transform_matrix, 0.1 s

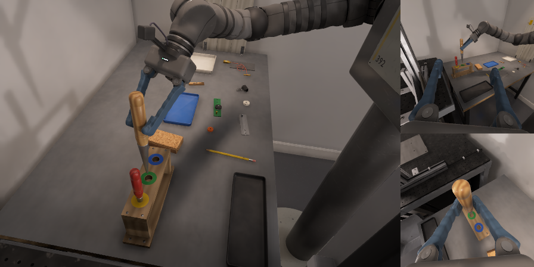R 684 131 293, 41 63 -66, 83 -55 0, 27. L 276 394 363, 78 -62 -7, -62 -76 -17, 124. Camera 588 530 651, -5 -72 -69, -100 2 5
right matrix: 0.366 0.834 0.413 0.684 0.551 -0.552 0.626 0.131 0.750 -0.002 -0.661 0.293; gripper: 0.027
left matrix: -0.053 -0.621 0.782 0.276 -0.176 -0.765 -0.620 0.394 0.983 -0.170 -0.069 0.363; gripper: 0.124

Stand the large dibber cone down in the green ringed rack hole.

right matrix: 0.365 0.834 0.413 0.684 0.551 -0.551 0.627 0.131 0.750 -0.002 -0.661 0.287; gripper: 0.018
left matrix: -0.053 -0.621 0.782 0.275 -0.175 -0.765 -0.620 0.394 0.983 -0.170 -0.069 0.363
